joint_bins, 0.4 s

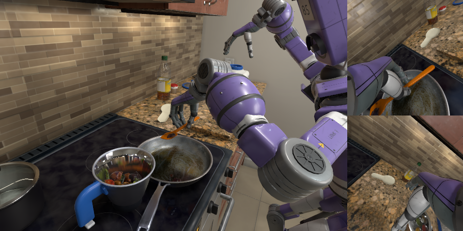R joints 153 43 -77 111 -88 105 -107, 439 -130 1257, 0 0 -100, 99 -10 0, 96, tips 15 -12 123, 21 106 124, 4 106 125, -13 107 122. L joints 91 72 -41 116 79 -82 27, 488 287 1068, -4 -3 -100, -97 23 3, 8, tips 15 -36 124, 21 -60 125, 4 -58 125, -13 -56 121. Torso joints 414. Camera 240 857 1389, 42 -80 -43, -88 -48 4

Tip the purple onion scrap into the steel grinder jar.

128 128 128 128 128 128 128 255 128 128 128 128 128 128 128 128 128 128 128 128 113 148 138 93 155 161 78 0 128 128 128 128 128 128 128 128 128 128 128 128 128
